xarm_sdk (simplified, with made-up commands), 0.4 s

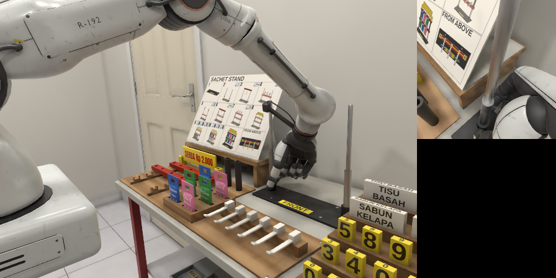R 750 77 28, -37 28 -89, 86 45 -21, 11, tips 22 43 176, 22 91 178, 9 61 105, -14 57 93, -30 55 85. Base. Camera 89 -515 376, 57 79 -22, 80 -60 -7
arm.set_servo_cartesian([750.3, 76.9, 27.7, -166.5, -24.3, 112.1])
arm.set_gripper_position(71)
arm.move_thumb(21.6, 43.4, 176.1)
arm.move_index(21.9, 90.9, 178.0)
arm.move_middle(8.8, 61.3, 105.5)
arm.move_ring(-13.8, 57.3, 93.5)
arm.move_little(-29.9, 55.5, 84.6)
base.move(0.0, 0.0, 0.0)

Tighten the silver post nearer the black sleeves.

arm.set_servo_cartesian([750.0, 77.0, 27.3, -166.4, -24.3, 112.0])
arm.set_gripper_position(0)
arm.move_thumb(22.6, 60.1, 172.1)
arm.move_index(23.4, 76.2, 173.9)
arm.move_middle(9.1, 62.2, 102.5)
arm.move_ring(-13.8, 57.3, 90.5)
arm.move_little(-29.9, 55.5, 81.6)
